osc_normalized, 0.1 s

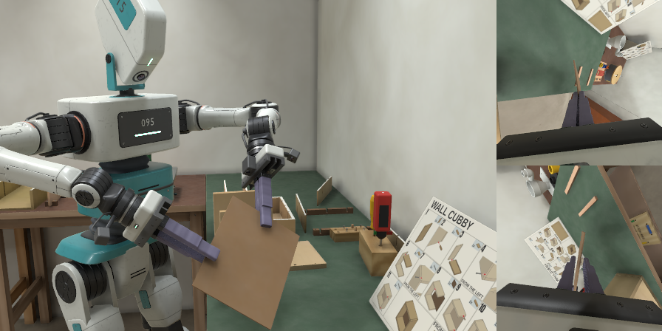R 596 -276 216, 66 51 -56, -73 24 -64, 19. L 621 -119 245, 42 -58 -70, 73 -24 64, 2. Base. Camera 1190 -973 577, -57 80 -20, 82 58 -2

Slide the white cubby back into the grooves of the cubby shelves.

[0.000, 0.000, 0.000, 0.000, 0.000, 0.000, 0.37, 0.000, 0.000, 0.000, 0.000, 0.000, 0.000, 1.00, 0.000, 0.000, 0.000]
